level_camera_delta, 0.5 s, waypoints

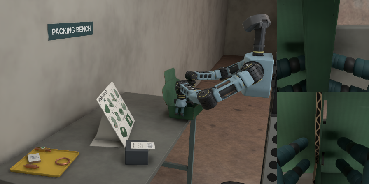R 385 674 2170, 0 100 0, -38 0 -92, 40, tips 19 -28 131, 19 28 131, -19 28 131, -19 -28 131. L 295 690 1952, 3 100 6, -38 6 -92, 8, tips 19 11 106, 19 -13 106, -19 -14 107, -19 9 103. Base. Camera 1493, 0 26 97, 100 -2 0

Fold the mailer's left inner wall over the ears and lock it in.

R500500500500500500499t500500500i500500500m500501500r500500500 L500522499493500504499t500500499i500501501m500502497r500499500 B500500500
